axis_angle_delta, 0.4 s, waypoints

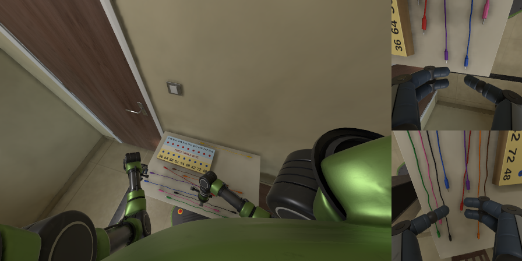R 195 -91 112, 12 -7 -99, 86 -49 14, 24, tips 0 -21 129, 12 20 131, -12 20 131. L 397 294 111, 12 -7 -99, -86 49 -14, 24, tips 0 21 129, 12 -20 131, -12 -20 131. Base. Camera 100 -15 1053, 52 -12 -84, -22 -98 0

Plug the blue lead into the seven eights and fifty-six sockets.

right position: 0.0 0.0 -6.9; rotation: -0.16 -0.99 0.03 0.1; gripper: 2.4; thumb: 0.0 0.0 0.0; index: 0.0 0.0 0.0; middle: 0.0 0.0 0.0
left position: 0.0 0.0 -6.9; rotation: -0.16 -0.98 0.11 0.1; gripper: 2.4; thumb: 0.0 0.0 0.0; index: 0.0 0.0 0.0; middle: 0.0 0.0 0.0
